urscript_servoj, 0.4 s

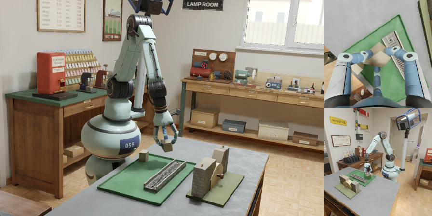R joints 19 18 124 29 34 1, 397 -71 116, 12 21 -97, 72 -69 -6, 37, tips 0 -22 144, 25 11 146, -27 12 146. Torso joints 310. Base. Camera 1341 -1247 615, -63 75 -22, 76 65 6
servoj([0.3248, 0.3104, 2.1725, 0.5082, 0.5852, 0.0203])
rq_move(189)
set_thumb([0.000, -0.022, 0.144])
set_index([0.025, 0.011, 0.146])
set_middle([-0.027, 0.012, 0.146])
set_torso([0.310])
set_base([0.000, 0.000, 0.0000])

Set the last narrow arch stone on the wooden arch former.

servoj([0.4651, 0.3669, 2.1130, 0.9531, 0.7605, -0.0570])
rq_move(216)
set_thumb([0.000, -0.016, 0.142])
set_index([0.007, 0.007, 0.139])
set_middle([-0.008, 0.005, 0.139])
set_base([0.000, 0.000, 0.0001])
